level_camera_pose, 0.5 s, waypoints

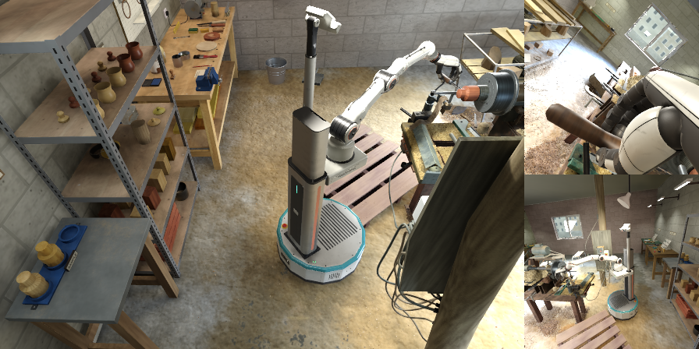R 1126 1116 1859, 32 94 -5, 94 -32 8, 26, tips 20 38 176, 30 85 177, 5 85 178, -18 82 173, -39 83 155. Base. Camera 1387, -4 72 69, 100 5 0
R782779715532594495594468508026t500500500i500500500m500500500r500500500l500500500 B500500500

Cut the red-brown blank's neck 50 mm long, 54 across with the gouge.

R782779715532594495594468508011t501528492i500487495m501489495r500497499
